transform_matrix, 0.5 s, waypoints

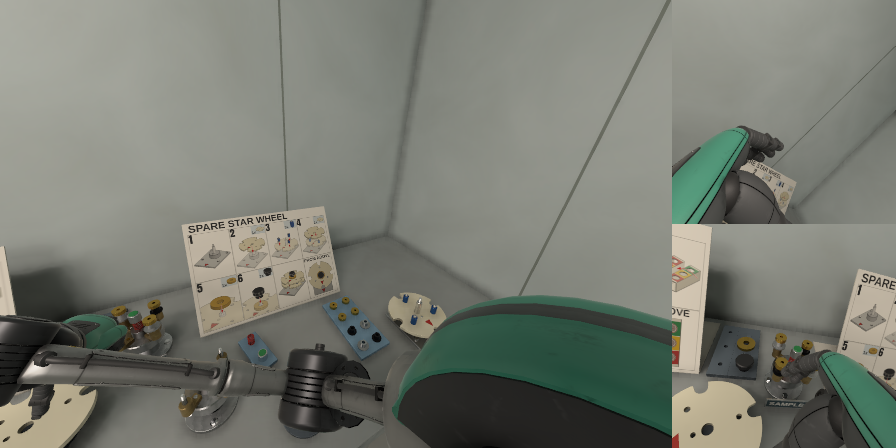R 549 50 1004, 26 28 -92, 81 -58 5, 93, tips 15 -7 124, 24 101 126, 7 100 125, -10 40 66, -22 40 59. L 461 110 1292, -24 -97 1, -95 23 -19, 96, tips 15 12 123, 21 -106 124, 4 -106 125, -13 -107 122, -28 -104 102. Base. Head -46 22. Camera 99 -66 1386, 62 -67 -41, -71 -70 5
right matrix: 0.526 0.811 0.258 0.549 0.763 -0.583 0.279 0.050 0.377 0.050 -0.925 1.004; gripper: 0.093; thumb: 0.015 -0.007 0.124; index: 0.024 0.101 0.126; middle: 0.007 0.100 0.125; ring: -0.010 0.040 0.066; little: -0.022 0.040 0.059
left matrix: -0.186 -0.952 -0.242 0.461 0.059 0.235 -0.970 0.110 0.981 -0.194 0.012 1.292; gripper: 0.096; thumb: 0.015 0.012 0.123; index: 0.021 -0.106 0.124; middle: 0.004 -0.106 0.125; ring: -0.013 -0.107 0.122; little: -0.028 -0.104 0.102
base: 0.000 0.000 0.000
head: -0.798 0.377

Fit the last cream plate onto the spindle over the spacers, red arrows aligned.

right matrix: 0.545 0.814 0.201 0.543 0.770 -0.581 0.264 0.085 0.332 0.011 -0.943 0.932; gripper: 0.092; thumb: 0.015 -0.007 0.125; little: -0.021 0.040 0.058
left matrix: -0.185 -0.953 -0.241 0.460 0.058 0.234 -0.970 0.110 0.981 -0.194 0.011 1.293
